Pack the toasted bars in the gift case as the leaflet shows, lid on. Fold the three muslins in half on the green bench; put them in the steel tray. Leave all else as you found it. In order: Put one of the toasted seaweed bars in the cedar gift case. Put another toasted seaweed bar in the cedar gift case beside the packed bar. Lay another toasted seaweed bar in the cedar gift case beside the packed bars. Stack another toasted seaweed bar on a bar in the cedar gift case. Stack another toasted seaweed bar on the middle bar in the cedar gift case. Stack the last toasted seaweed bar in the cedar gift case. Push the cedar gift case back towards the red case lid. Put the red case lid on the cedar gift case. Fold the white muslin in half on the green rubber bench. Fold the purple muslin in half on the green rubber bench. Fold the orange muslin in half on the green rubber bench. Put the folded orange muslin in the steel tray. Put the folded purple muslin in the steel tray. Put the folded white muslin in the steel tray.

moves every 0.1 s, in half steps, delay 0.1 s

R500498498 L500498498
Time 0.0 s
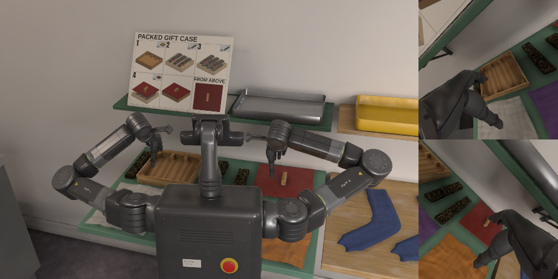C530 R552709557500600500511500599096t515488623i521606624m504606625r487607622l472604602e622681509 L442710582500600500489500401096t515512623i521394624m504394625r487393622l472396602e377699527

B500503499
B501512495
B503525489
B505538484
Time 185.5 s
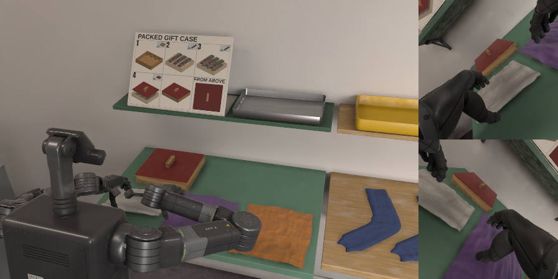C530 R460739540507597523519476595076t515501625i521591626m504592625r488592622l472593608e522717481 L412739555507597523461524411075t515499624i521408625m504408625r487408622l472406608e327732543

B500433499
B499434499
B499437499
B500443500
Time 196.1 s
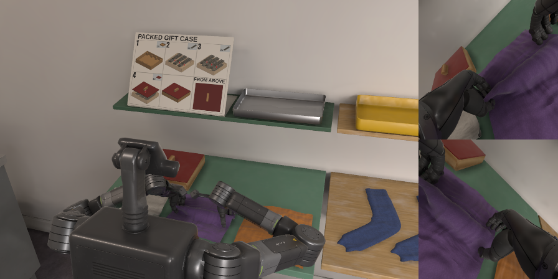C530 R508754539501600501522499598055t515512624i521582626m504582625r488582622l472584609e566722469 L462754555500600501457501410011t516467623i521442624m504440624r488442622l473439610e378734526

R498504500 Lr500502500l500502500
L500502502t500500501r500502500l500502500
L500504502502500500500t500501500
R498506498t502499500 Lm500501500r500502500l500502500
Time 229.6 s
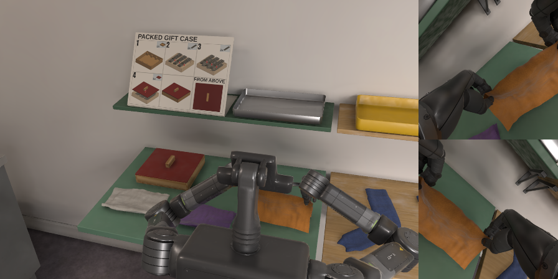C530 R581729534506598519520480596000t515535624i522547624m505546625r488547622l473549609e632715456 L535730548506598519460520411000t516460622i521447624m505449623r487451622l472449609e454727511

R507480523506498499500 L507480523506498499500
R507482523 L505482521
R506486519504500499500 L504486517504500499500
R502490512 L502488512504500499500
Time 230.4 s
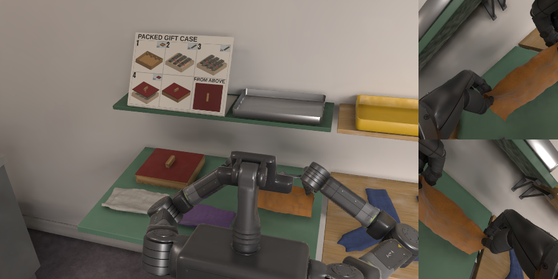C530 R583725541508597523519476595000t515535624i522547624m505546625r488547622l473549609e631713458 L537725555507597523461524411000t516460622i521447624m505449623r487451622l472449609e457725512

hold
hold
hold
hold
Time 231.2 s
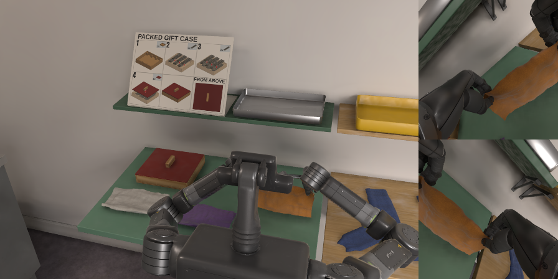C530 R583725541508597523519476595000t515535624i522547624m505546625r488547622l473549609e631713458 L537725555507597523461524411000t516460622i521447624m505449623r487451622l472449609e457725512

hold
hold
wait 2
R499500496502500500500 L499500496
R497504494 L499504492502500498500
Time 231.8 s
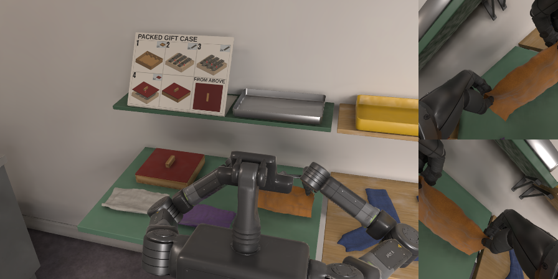C530 R583725541508597523519476595000t515535624i522547624m505546625r488547622l473549609e631713458 L537725555507597523461524411000t516460622i521447624m505449623r487451622l472449609e457725512

R496508487504500499500 L498508488504498499500e488506497
R494510483504500499500 L496510483504498499500
R495514479506500499500 L495512479506500499500
R493514477506500499500 L493514475506500497500
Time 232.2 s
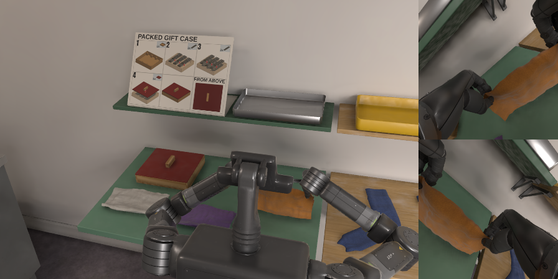C530 R582727539508596526519473594000t515535624i522547624m505546625r488547622l473549609e632714457 L537727553508596526462527411000t516460622i521447624m505449623r487451622l472449609e455726512

R491514475506500499500 L491512475
R491510475504500499500 L491510475504500499500
R491508473504500499500 L491508473504500499500
R491508473504500499500 L492508471504500499500
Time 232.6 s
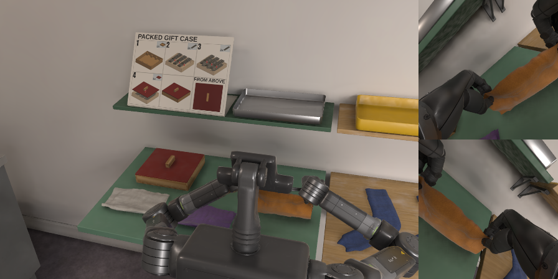C530 R581730534509595530519469593000t515535624i522547624m505546625r488547622l473549609e633717454 L536730548509595530462531413000t516460622i521447624m505449623r487451622l472449609e452729510

R491508473504500499500 L491508473504500499500
R491508475504500499500e507504489 L493508475
R493512475504500499500 L493512477502500500500
R493514477 L493514477504500499500
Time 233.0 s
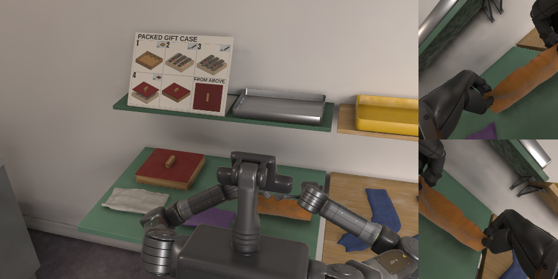C530 R579732529510594533518466592000t515535624i522546624m505546625r488547622l473549609e634719451 L534732543510594532463533413000t516460622i521447624m505449623r487451622l472449609e450731508

R493516477502500498500 L493516477
R493516479 L493516479
R493518479502500498500 L495516479502500500500
R492520481502500500500 L495520479
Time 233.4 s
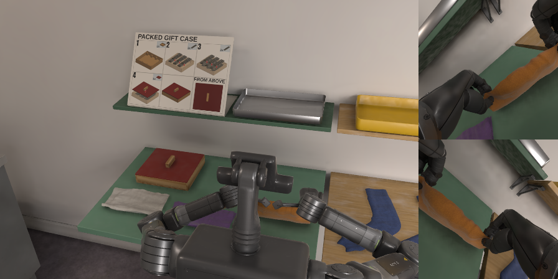C530 R578736525511593534518464592000t515535624i522546624m505546625r488547622l473549609e635721449 L533735539511594534463535414000t516460622i521447624m505449623r487451622l472449609e448734506

R492518481 L495520479502500498500
R494518481502500500500 L492518481502500498500
R495518479504500499500 L494518481504500499500
R493520479 L494518481
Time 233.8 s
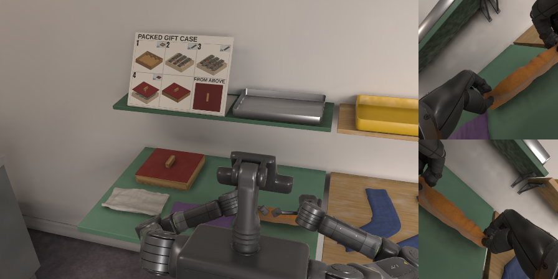C530 R577740522511593536518463591000t515535624i522546624m505546625r488547622l473549609e635724447 L532740535512593535463537415000t516460622i521447624m505449623r487451622l472449609e446737503

R493520479 L495520479502500500500e487508490
R494518481502500498500 L493520479502500500500e487506490
R494518481 L492520481
R492520481502500498500 L495520479502500498500
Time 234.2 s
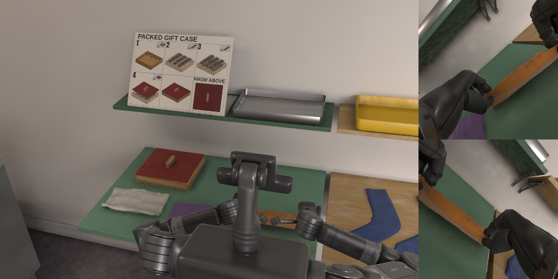C530 R576744518512592537517461590000t515535624i522546624m505546625r488547622l473549609e636727444 L531744532512592537463538415000t516460622i521447624m505449623r487451622l472449609e443739501

R493520479502500500500 L495518479
R495520479504500501500 L495518479502500500500
R495518479 L494518481504500501500
R494518481502500498500e503506490 L494518481
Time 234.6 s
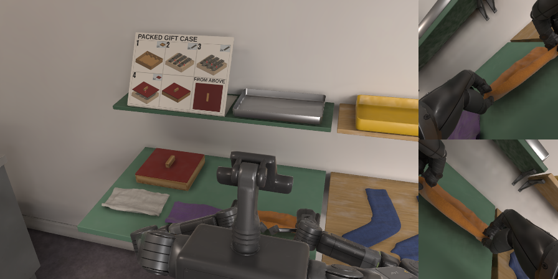C530 R575748514512591539517459590000t515535624i522546624m505546625r488547622l473549609e636730441 L530748528512592538463540416000t516460622i521447624m505449623r487451622l472449609e441742498

R494516481 L494518481502500498500
R494514485502500498500 L494514485502500498500
R496512487 L496512487
R497508492 L497506492
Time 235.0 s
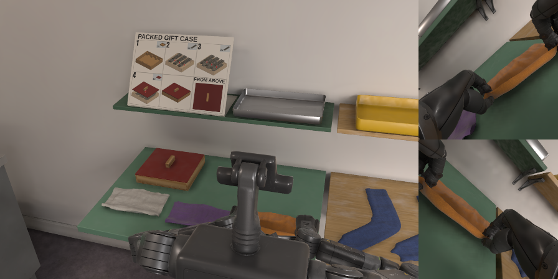C530 R574752511513591540517458589000t515535624i522547624m505546625r488547622l473549609e636731439 L529752525513591540464542417000t516460622i521447624m505449623r487451622l472449609e439744495

L499502494
R498500498
hold
hold
R498498498t502516495i498495498m500499499r499503500l499503500 Lt501492497i499505498m500499500r500497500l500497500
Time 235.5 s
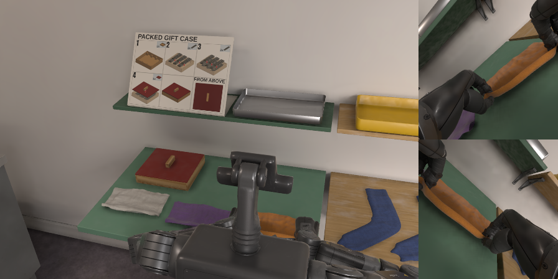C530 R573752510513591540517458589000t515535624i522547624m505546625r488547622l473549609e636732439 L528753524513591540464542417000t516460622i521447624m505449623r487451622l472449609e438745494

R499496496t501503498i500508501m499511500r500508500l497513501 L498494498t500504501i500494501m499489502r499487501l498489501
R499494496t500488500i500521502m499522501r498525501l499525501 Lt499517502i500482501m499480502r499476501l499481501
R499492496t501482501i500527501m500525501r499526500l500522500 L499492496502500500500t500522502i500478501m500483501r500475500l500479500
R499492496t500481501i499523499m500518500r501519500l501515499 L499492496m500485500r501484499
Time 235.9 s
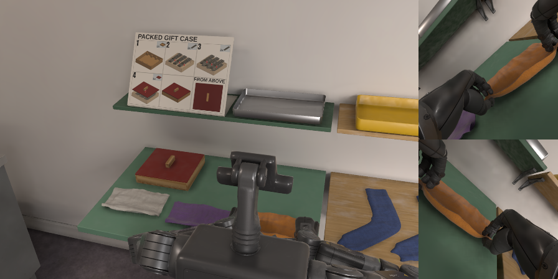C530 R573752510513591540517458589013t515532624i522558627m504561626r486562623l470566611e636732439 L528752524513591540464542417017t515468623i521437625m504435625r486435623l471436610e439745495

R499494494m500511499r501509499l502508499 L499492496i500492500l501490499
R499496494t500490500l501505499 L499494496t500507501
R499494494t500492500i500501500 L499494496l501497500
Rt500492500 L499494496t499504500
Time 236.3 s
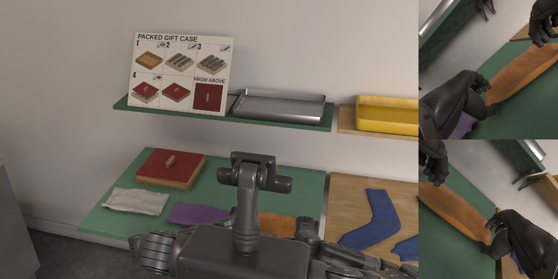C530 R573751509513591540517458589041t515520624i521576626m504576625r487576622l472577609e636732439 L528751523513590541464542417042t515481624i521424626m504424625r487424622l472423609e439745495

R499496496
R498496498 L498496498t500501500
Lt500499500
Rt501498501 Lt500498500
Rt501499501
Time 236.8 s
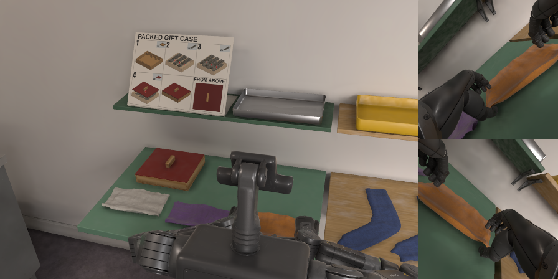C530 R573750509513591540517458589047t515514624i521576626m504576625r487576622l472578609e636732439 L528750523513591541464542417044t515484624i521424626m504424625r488424622l473422609e439744495

Rt501500501
R499496496t501493500i500507500m500507500r500507500l500507500 L499496496500500502500t500505500i500494500m500494500r500494500l500494500
R499492492496500501500t501491500i500508500r500508500l501505500 L497492492496500501500t500508500i500492500m500492500r500492500l500492500
R498486488494500503500t500490499m500507500 L496486487492500503500t500507500
R496480485490500503500t500495500l500503500 L494480485490500503500
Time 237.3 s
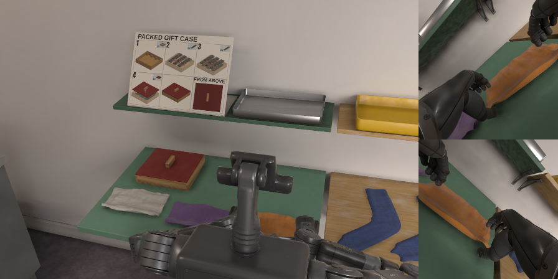C530 R573750508512591539517460590059t516509625i521582626m504582625r487582622l473583609e636732439 L527750522512591539463540416055t515488624i521418626m504418625r487418622l472415610e439744495

R498476486490500503500t499501500 L494476487489500505500
R499474490487500504500t500504500 L495474491487500504500e514484520
R501474496487500504500l500501500 L497474496487500504500e515482522
R500472500487500504500t500502500 L498472498488500502500
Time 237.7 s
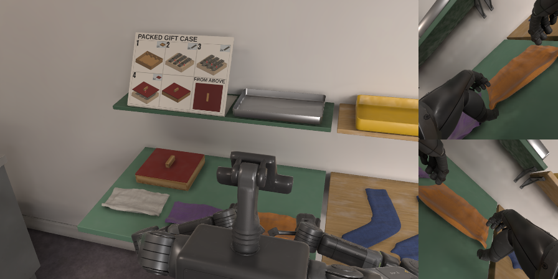C530 R572746505509595531518467593061t515508624i521584626m504584625r487584622l472586609e636729441 L526745520509594531462532413059t515490624i521417626m504416625r487416622l472414609e442743498

R502476500488500502500 L498476500488500502500
R502476500490500503500 L498478502490500503500
R500482498492500503500 L498482500492500503500
R500486498494500501500 L500484500494500503500
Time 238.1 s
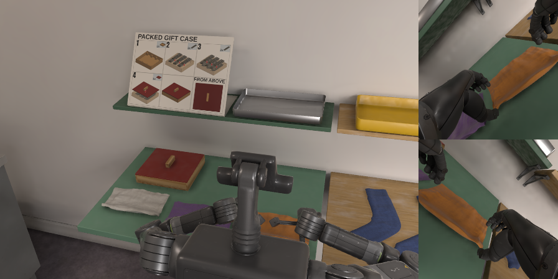C530 R573741505507597524519475595060t515509624i521584626m504584625r487584622l472587609e635726445 L526741520507597524462525411059t515490624i521417626m504416625r487416622l472414609e445740501

R500490498
hold
hold
hold
R498500500498500502500t500505500i500496500m500495500r500496500l500495500 L498498498498500500500t500495500i500505500m500505500r500505500l500504500
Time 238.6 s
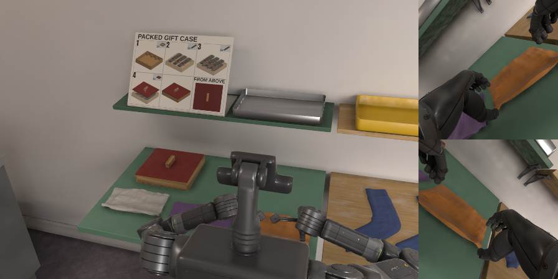C530 R573740505507597522519477596060t515509624i521584626m504584625r487584622l472587609e635725446 L526740520506597521461522411059t515490624i521417626m504416625r487416622l472414609e447739503

R498502502e504494501 L500502500t500494500i500502500m500501500l500505500
R500506502494498503500i500496500 L500506502494500501500t500497500m500501500r500502500l500501500
R499508504492498503500t500505500m500499500 L500510502492500503500t500498500i500501500m500501500r500501500l500501500
R499512504488498502500t500501500m500499500 L502510502488500502500t501492500i500505500m500503500
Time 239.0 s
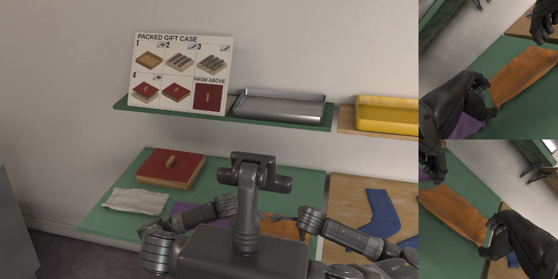C530 R573741506505598519519481596051t515514624i521580626m504580625r487580622l472582609e636724446 L526741520506598519461519410052t515486624i521419626m504418625r487420622l472417610e447739502

R497514506487500504500t500505500i500497500m500498500 L502512502487498504500t500499500i500501500m500500501r500501500
R499514506487500504500t500499500i500499500m500499500 L502514502485498504500t500493499i500504499m500502500
R499516506487500504500 L502518502488500502500t500504500i500499500m500501500
R499520504490498503500 L500522502490500501500
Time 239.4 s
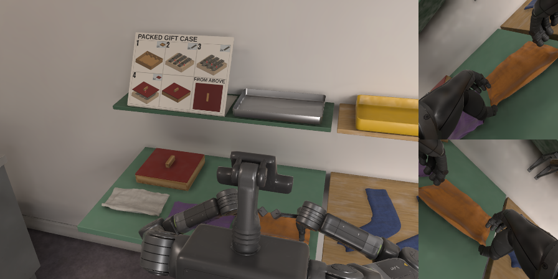C530 R573744507502599510519490598047t515517624i521578626m504578625r487580622l472582609e635725447 L526744521503600509462510408044t515481624i521423625m504420625r488420622l472418610e449739503

R498526502 L500526500
R498528498498500500500 L500526500498500502500t500502500
R500528498 L500526500
R500520498 L498520498
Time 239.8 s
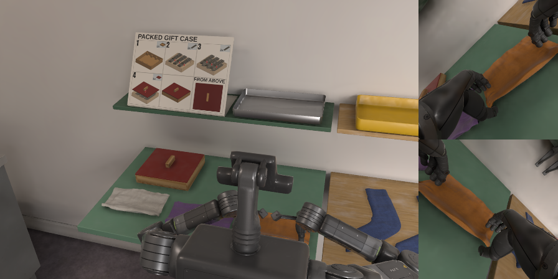C530 R572750507501600506518494598048t515515624i521578626m504578625r487580622l472582609e635727446 L527749521502600506461506408049t515485624i521421626m504421625r488420622l472418610e448741501

R500514500 L498514498
hold
hold
hold
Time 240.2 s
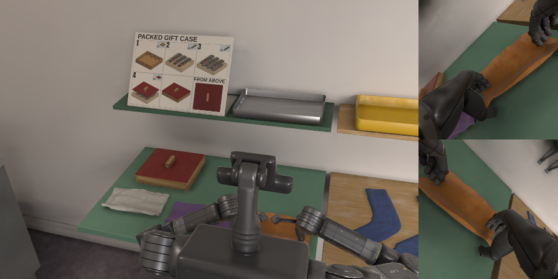C530 R573752507501600506518494598048t515515624i521578626m504578625r487580622l472582609e634728444 L526752521502600506461506408049t515485624i521421626m504421625r488420622l472418610e446743499

R498498498 L500498498
R498502498 L500502498
R498504498 L500506498
R500504498
R500502500 L500502500
R500502500 L500502500
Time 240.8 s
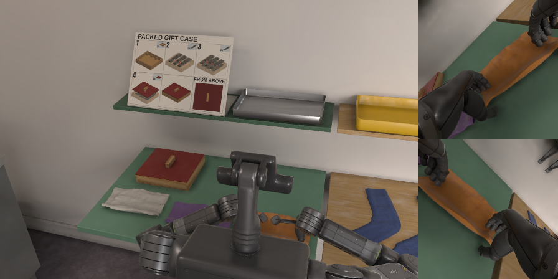C530 R572753507501600506518494598048t515515624i521578626m504578625r487580622l472582609e634729444 L527753521502600506461506408049t515485624i521421626m504421625r488420622l472418610e446743499

Rt499500500
L498502498
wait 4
R500502498500500500500
R500502500496500499500 L500500500498500502500
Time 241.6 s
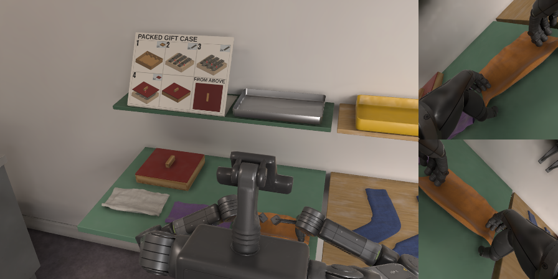C530 R572753507501600506518494598049t515515624i521578626m504578625r487580622l472582609e634729444 L527753521502600505461506408049t515485624i521421626m504421625r488420622l472418610e446743499

R500502500494500501500 L500500500494500503500t499501501
R500502500494500501500t499500500 L500500500494500503500
R500500498496500501500 L500500500496500501500
hold
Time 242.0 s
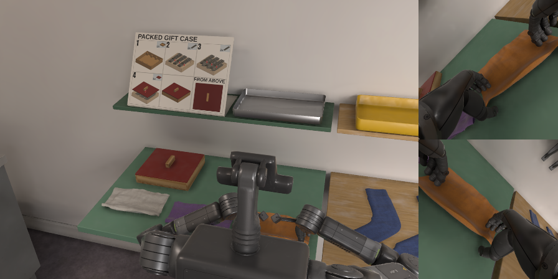C530 R573754507500600502519498598049t515515624i521578626m504578625r487580622l472582609e634729445 L527754521500600502461502408049t515485625i521421626m504421625r488420622l472418610e447743499

hold
hold
R500500500t500506500i500494499m500495500r500494500l500494500 Lt500494500i500506500m500506500r500506500l500504500
R499500504t500511500i500488500m500489500r500489500l500488500 L500500502t500488499i500511500m500511500r500511500l500510500
R499500506t500508500i500492500m500492500r500491500l500492500 L501500504t500497499i500501500m500501500r500506500l500506500
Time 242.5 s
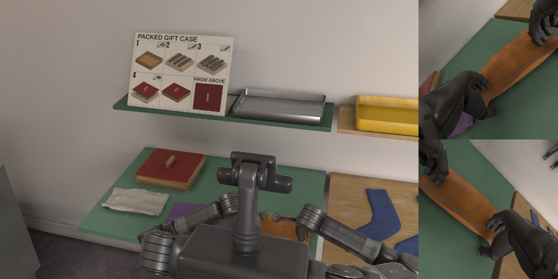C530 R573754507500600501518499598045t515516624i521576625m504576625r487577622l472578609e634728445 L527754521500600501461501408045t515484625i521424626m504424625r488423622l472421610e447743500

R501500508t501506499i500498500m501500500l500496500 L501500508t500490498i500503499m500501499r500506500l500506500
R501500506t501512498i500495499m500499500r500495500l500496500 L501500506t501486497i500506498m500503499r500505500l500505500
R501500506t502519496i500492498m500497499 L501498506t501481496i500510498m500506499
R499498506 L503498506t500503501i500500501m500500501r500502500l500501500
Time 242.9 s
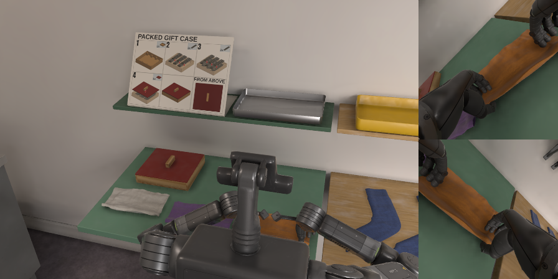C530 R573754509500600501518499598027t515527623i521568625m504570625r487568622l472570609e634728445 L527754523500600501461501408025t515470623i521431624m504429624r488432622l472429610e447743500

R499498506t501511497i500493498m500495499r500496500l500496500 L503498506t499506502i500500501m500503501l500501500
R499498506t500506498i500495499r500496500l500496500 L501498504t500504502m500500501r500502500l500503500
R499500504t500503500i500497500m500496500 Lt501491498i500503499m500502499
Rt500500501i500499501r500497500l501497500 Lt502483495i500507498m500503499r500503500l500503500
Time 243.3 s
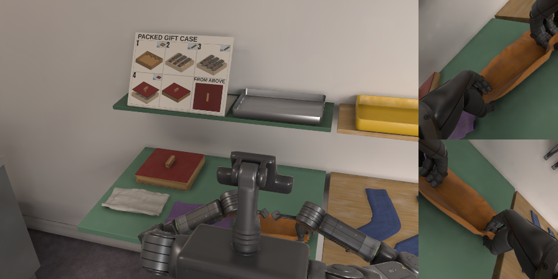C530 R573754510500600501518499598007t516541620i521560623m504565624r487563622l472565609e634728446 L528754524500600501461501408023t515471624i521434625m504432625r488434622l472432610e448742500

Rt500497502i500500501r500497500l501497500 Lt501488497i500506499r500502500l500502500
Rt499496502m500499501r500497500l500497500 Lt500496499i500503500
Rt499496502i500501501r500497500l500497500 Lt499503501r500502500l500502500
Rt499496501 Lt499505502i500498501r500502500l500502500
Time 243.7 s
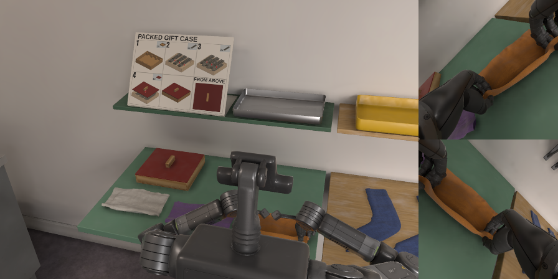C530 R573754510500600501518499598009t516538623i521559624m504563624r487560622l472562609e633728446 L528754524500600501461501408006t517458621i521439624m504435624r488436622l472434610e448742500

Rm500499501r500498500l500498500 Lt499505502m500500501r500502500
Rr500498500l500498500 Lt499505502i500497501
Rt500499500 Lr500501500l501502500
Rt500499501 Lr500502500
Ri500501500 L500500498
Lt500502500
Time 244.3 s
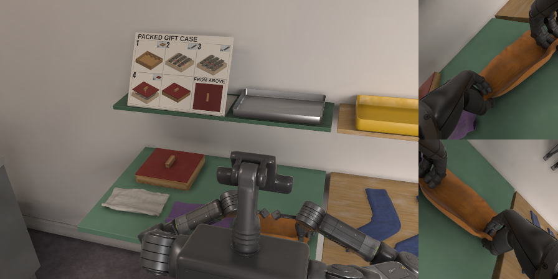C530 R573754511500600501518499598013t515534624i521560625m504563625r487557622l472559609e633728446 L528754524500600501461501408014t515465623i521437625m504435625r488440622l473438610e448742500

R501502496498500500500m500499500r500499500
Rl500499500
Ri500499500
R498502498
R500502500t500504499i500497500m500498500 L500500500t501495499i500501500m500501500
R500502502t501510496i500494498m500497499 L501500504t501489497i500504499m500503499
R499502504t501516495i500492498m500495499 L501500506t502485496i500507498m500504499
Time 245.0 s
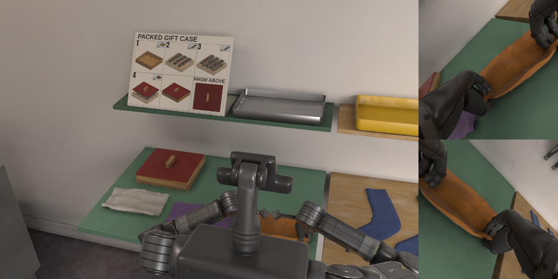C530 R573754510500600501518499598012t515534624i521560625m504562625r487556622l472558609e633728446 L528754524500600501461501408016t515467623i521437625m504435625r488440622l473438610e448742500

R499500504i500493498r500499500l500499500 L503500506
R501500504 L501500506m500502500
R503500506t501508497i499494498m500498499r500498500 L501500506t500495498i500504499m500502500r500501500l500501500
Rt501509497m500498499l500499500 L501500504t500495498l500502500
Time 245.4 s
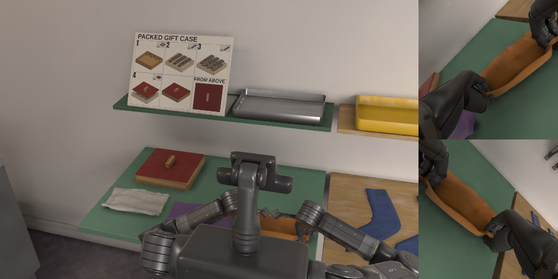C530 R573754512500600501518499598000t516542622i521556624m504557624r487555622l472557609e633728447 L528754525500600501461501408000t517456621i521442624m504439624r488440622l473438610e448742500

Rl500499500 Lr500502500
Rm500498500 Lt500494498m500501500
R500502498i500493498
Rr500499500l500499500 Li500505499m500501500
Rt501509496m500497499 Lm500501500l500501500
Rt501510496i500492497 Lt500493498m500501500r500501500
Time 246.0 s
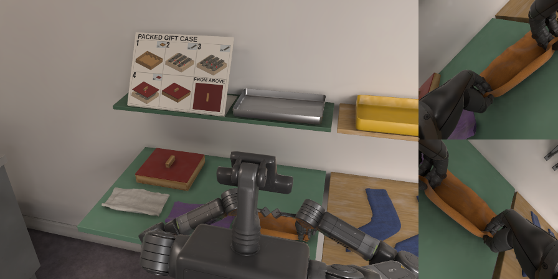C530 R573754512500600501518499598000t516543622i521556625m504557624r487553622l472555609e633728447 L529754526500600501461501408000t517456621i521442624m504441624r488442622l473440610e449742500

Lm500501500
Li499506498l500501500
Lt500492497m500502500r500501500l500501500
hold
R498500500 L498500500t500492497r500501500l500501500
R498496500502500498500 L498496500i500507498r500501500
R500488500 L500488502502500498500
R502476502506500499500 L501476504506500499500r500501500l500501500
